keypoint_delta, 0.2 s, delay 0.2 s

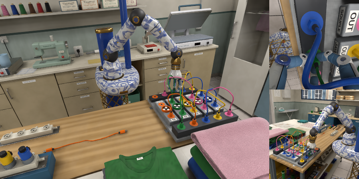R 234 553 951, -6 98 -21, -27 -21 -94, 8, tips 0 -11 142, 11 7 142, -11 6 142. Base. Camera 612, -3 48 88, 100 7 0

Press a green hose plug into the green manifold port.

R500504498503504519494497486t500525483i467481471m533481470 B500500500
